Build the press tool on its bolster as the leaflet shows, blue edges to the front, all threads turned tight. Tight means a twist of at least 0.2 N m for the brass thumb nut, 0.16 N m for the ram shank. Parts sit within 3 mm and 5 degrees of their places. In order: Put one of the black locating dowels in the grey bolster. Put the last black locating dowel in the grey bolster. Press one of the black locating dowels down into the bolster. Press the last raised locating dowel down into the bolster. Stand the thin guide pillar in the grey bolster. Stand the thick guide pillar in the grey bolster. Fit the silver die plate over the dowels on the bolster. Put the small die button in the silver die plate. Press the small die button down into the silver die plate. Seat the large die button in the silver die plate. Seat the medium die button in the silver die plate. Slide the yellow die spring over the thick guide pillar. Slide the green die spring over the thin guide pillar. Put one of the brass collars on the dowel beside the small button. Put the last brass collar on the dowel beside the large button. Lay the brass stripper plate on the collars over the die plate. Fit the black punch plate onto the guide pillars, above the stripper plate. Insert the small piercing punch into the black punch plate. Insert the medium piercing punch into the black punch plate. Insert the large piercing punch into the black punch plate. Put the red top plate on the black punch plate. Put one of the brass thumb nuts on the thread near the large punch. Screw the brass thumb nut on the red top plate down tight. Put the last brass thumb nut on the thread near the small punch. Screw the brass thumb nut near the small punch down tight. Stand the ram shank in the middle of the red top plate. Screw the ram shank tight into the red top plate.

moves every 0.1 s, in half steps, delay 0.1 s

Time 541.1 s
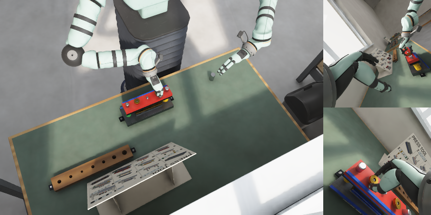C562 R509775411501600501538501408012t512521604i514555605m506538553e424722423 L580743425453585476555549568070t513502605i520420605m505419605e629706520

R499498501497542503500t507515496
hold
hold
Rt509516496
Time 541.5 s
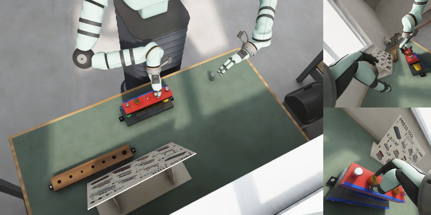C562 R509775411500600500511500401012t510521604i514554605m506538553e431732428 L580743425453585477555549568070t513502605i520420605m505419605e629706520

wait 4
Rt505509498i500494498
Rt500501500i500499500
Rt500499500i500501500
Rt501499500i501502500
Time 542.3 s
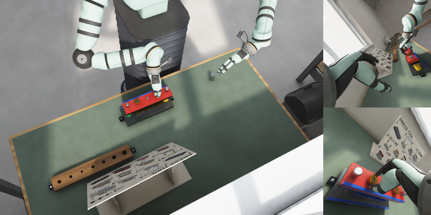C562 R509775411500600500511500401013t510520604i513555605m506538553e431732428 L580743425453585477555549568070t513502605i520420605m505419605e629706520

Rt501499500i500502500
Rt501498500i500503500
Rt501497500
Ri500502500
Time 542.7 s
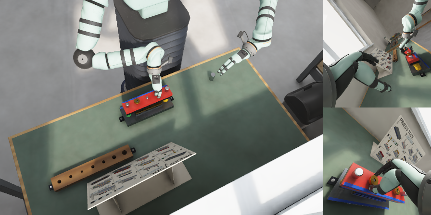C562 R509775411500600500511500401017t510518604i513558605m506538553e431732428 L581743425453585476555549568070t513502605i520420605m505419605e629706520

Rt501499500i500502500m500499502
Rt502500500i500502500m500499506
R499496501500496503500i500502500m500498506
R501496501498486511500i499502500m499499506
R501498501497476519500m499500504e513482479
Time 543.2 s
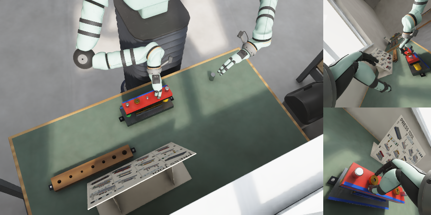C562 R509775411499600500512501401019t512516604i513560605m506536558e432732428 L581743425453585477555549568070t513502605i520420605m505419605e629706520

R503498503494468524500
R503496503490464526500
R503496505489460528500m500500501
R502498507486458531500
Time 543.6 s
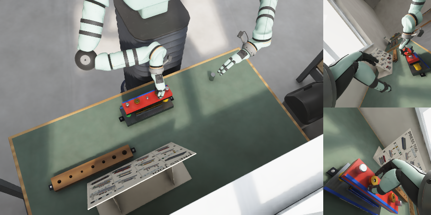C562 R509775411482598493535500406020t512516604i513562605m505536561e435729423 L581743425453585477555549568070t513502605i520420605m505419605e629706520

R502500507482456529500
R502498507479454530500e517478481
R502498507475452528500
R500500506479462521500
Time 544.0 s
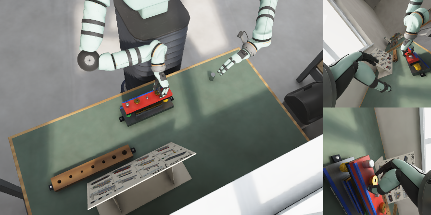C562 R510775412466589471564500424020t512516604i513562605m505536562e439725420 L581743425453585476555549568070t513502605i520420605m505419605e629706520

R499498504491482510500
R497498503
R496498502500500500500
hold
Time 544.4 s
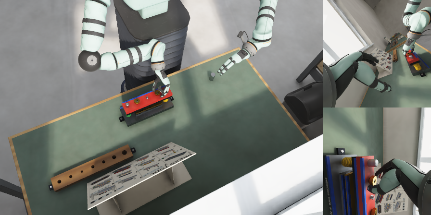C562 R510775412463582456577500436020t512516604i513562605m505536562e440723418 L581743425453585476555549568070t513502605i520420605m505419605e629706520

R499498501
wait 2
Rt500502500i500499500
Rt500504500i500496500
Rt500504500
Rt500504500i500496500
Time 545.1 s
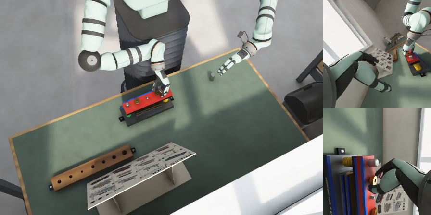C562 R510775412463582456577500436018t512518604i513561605m505536562e440723418 L581743425453585477555549568070t513502605i520420605m505419605e629706520

Rt500499500i500496500
hold
Ri500496500
Ri500496500
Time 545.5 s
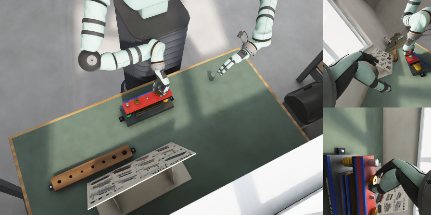C562 R510775412463582456577500436015t512518604i513557605m505536562e440723418 L581743425453585476555549568070t513502605i520420605m505419605e629706520

Ri500498500
Rt502513498i502489497m500501499
Rt503528491i504476489m500500498
Rt505538483i507466480m500500497
Ri505467481
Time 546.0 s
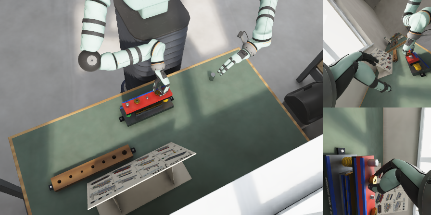C562 R510775412463582456577500436011t513521604i515553605m505536561e440723418 L581743425453585477555549568070t513502605i520420605m505419605e629706520

Ri505466481m500500497
Rt505536483
Rm500500497
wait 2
R500496500500510500500m500500498
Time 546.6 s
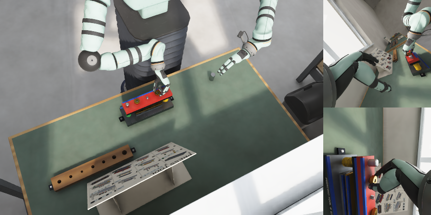C562 R510775412464582456577500436011t512521604i514553605m505536556e440723418 L581743425453585476555549568070t513502605i520420605m505419605e629706520

R500498500500522500500
R500498500500528500500e522532520
R500498500500530500500t507537482m500501498
R499500499500528500500
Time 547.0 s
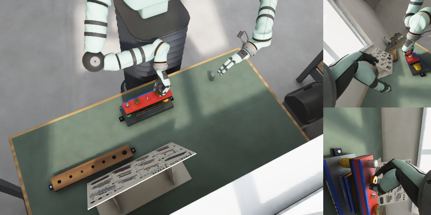C562 R510775412457582463566500424011t510521604i514553605m505536554e443728421 L581743425453585476555549568070t513502605i520420605m505419605e629706520

R499500499499524501500
R497498500499516501500
Rt510537482i506468481
hold
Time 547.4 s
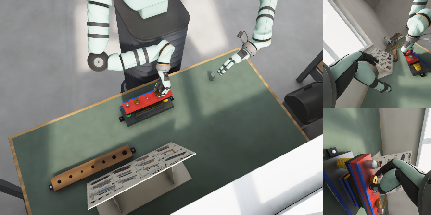C562 R509775411452582469554500416010t509522604i513553605m505537553e446734426 L580743425453585477555549568070t513502605i520420605m505419605e629706520

R502498504
hold
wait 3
R502498504500510500500t511537482
R503498503500518500500
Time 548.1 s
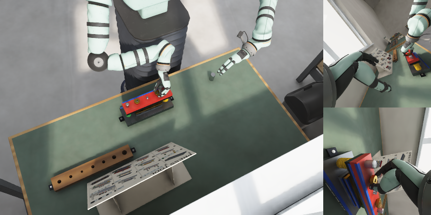C562 R509775411451582470553500415010t510522604i514552604m505537553e446735427 L580743425453585477555549568070t513502605i520420605m505419605e629706520

R503498503501512501500
hold
R503498505
hold
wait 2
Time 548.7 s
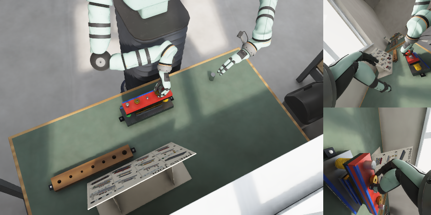C562 R509775411449582473547500411010t510521604i514552604m505537553e447738430 L580743425453585477555549568070t513502605i520420605m505419605e629706520

Rt512537481i506469482
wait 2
R504498504501510499500e512510511
R503498503501520499500
R504498504500514500500
hold
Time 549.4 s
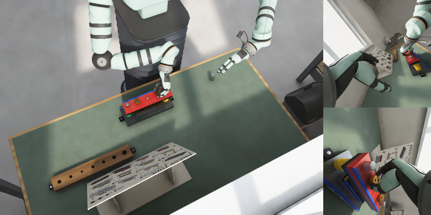C562 R509775411447582478539500408010t510522604i513552604m505537553e449741433 L580743425453585477555549568070t513502605i520420605m505419605e629706520

R503498505
Rt514537481i507469483
hold
hold
hold
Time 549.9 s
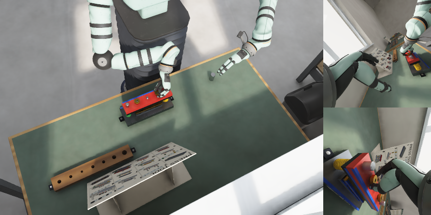C562 R509775411447582478539500408010t510522604i513552604m505537553e449741433 L580743425453585477555549568070t513502605i520420605m505419605e629706520

hold
R504498504500512500500
R506498502500520500500
R504498504500514500500
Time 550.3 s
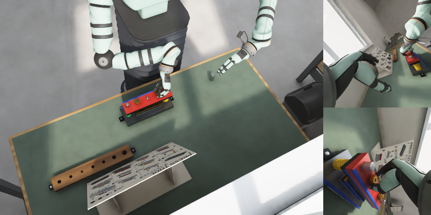C562 R509775411446582481534500406010t510521604i513552604m505537553e450743435 L580743425453585477555549568070t513502605i520420605m505419605e629706520

hold
Rt505534484i507468481
hold
hold
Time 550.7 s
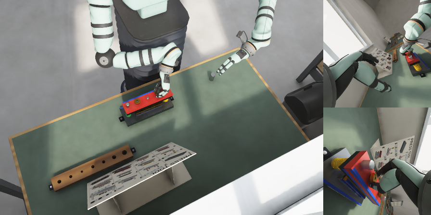C562 R508776411445582483530500405006t511526603i513552604m505537552e452745438 L580743425453585477555549568070t513502605i520420605m505419605e629706520

hold
R512496508
hold
hold
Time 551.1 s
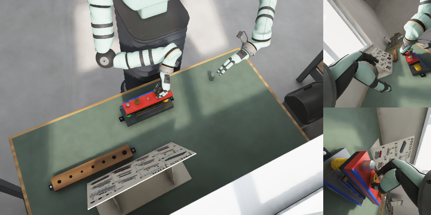C562 R508776411445582483530500404005t508526603i513552604m505537552e452745438 L580743425453585477555549568070t513502605i520420605m505419605e629706520

Rt510531485i507468481
hold
R513496506501500499500
R513496506501508499500e519520527
R513496506501516499500e530530548
R512496508500512500500t509531484
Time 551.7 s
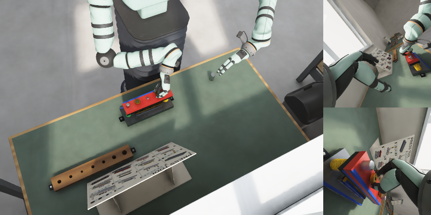C562 R508776411445582484527500404005t508526603i513551604m505537552e453747441 L580743425453585477555549568070t513502605i520420605m505419605e629706520

hold
hold
R513496506503500500500
hold
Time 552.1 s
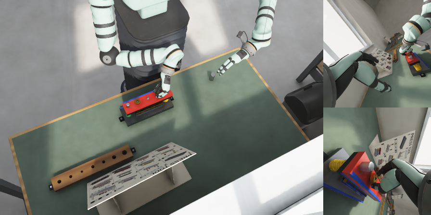C562 R508776411444582487521499402005t507526603i513551604m505537552e454749445 L580743425453585477555549568070t513502605i520420605m505419605e629706520

hold
Rt507524490i505476488
Rt502509498i501491497
Rt500499500i500501500
